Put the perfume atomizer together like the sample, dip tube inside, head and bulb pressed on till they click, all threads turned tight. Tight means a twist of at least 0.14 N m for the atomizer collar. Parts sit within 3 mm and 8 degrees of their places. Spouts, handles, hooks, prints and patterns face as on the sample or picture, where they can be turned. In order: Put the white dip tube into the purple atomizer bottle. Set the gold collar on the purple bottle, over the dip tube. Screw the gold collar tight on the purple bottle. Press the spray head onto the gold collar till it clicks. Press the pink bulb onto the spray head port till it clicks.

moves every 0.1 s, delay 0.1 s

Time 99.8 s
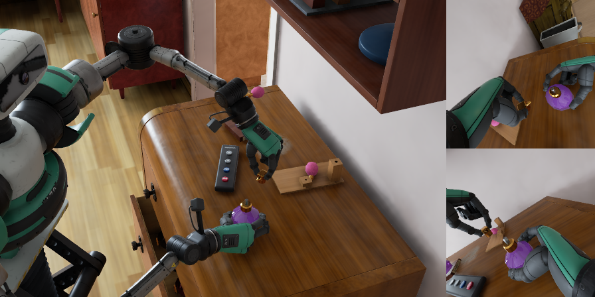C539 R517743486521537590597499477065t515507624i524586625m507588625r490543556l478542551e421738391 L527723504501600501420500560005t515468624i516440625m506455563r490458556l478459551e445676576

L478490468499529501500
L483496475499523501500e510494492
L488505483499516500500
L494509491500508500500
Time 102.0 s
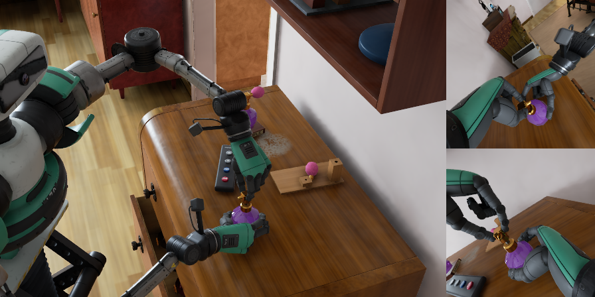C539 R517743486521537590597499477065t515507624i524586625m507588625r490543556l478542551e422738391 L517724488500600500449501586005t515468624i516440625m506455563r490458556l478459551e450675572

L500509501
L500501500500500500500
Rt503534495m499483497 L500501501
hold
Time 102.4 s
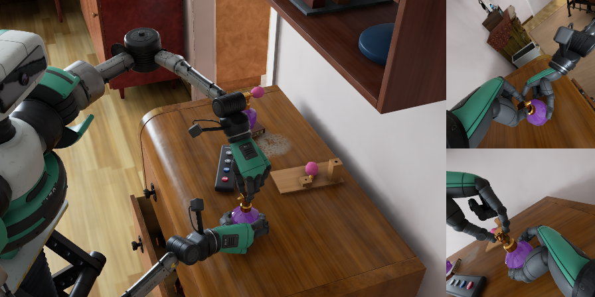C539 R517743486521537590597499477065t515507624i524586625m507588625r490543556l478542551e422738391 L517724488501600500449501586005t515468624i515440625m506455563r490458556l478459551e450676572

hold
hold
Lt504480493r500499500
Lt504479493
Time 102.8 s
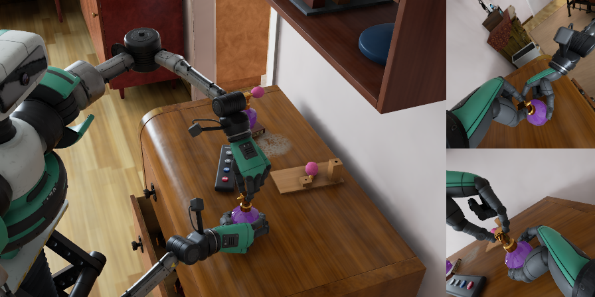C539 R517743486521537590597499477065t516507625i524586625m506588625r490543556l478542551e421738391 L517725488501600499449501586005t515468624i516440625m506455563r490457556l478459551e450676572

L500503501t505468486i506531485
L500505501t506464482i508534481
L499507501t506463482i508535481
L499508501
L500510502i508536480
L500512502
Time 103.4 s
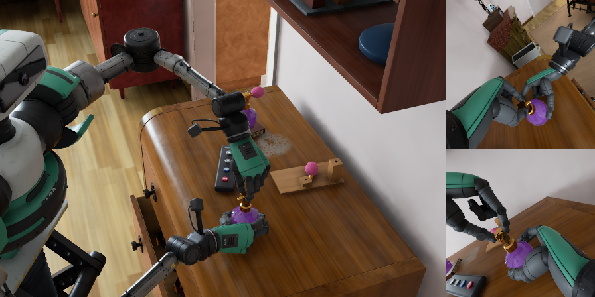C539 R517743486521537590597499477065t515507625i523586625m506588625r490543556l478542551e421738391 L517725488501600499449501586004t516467624i516440625m506455563r490457556l478459551e450676572

L500514502
L500515502
L500515503t504464482
hold
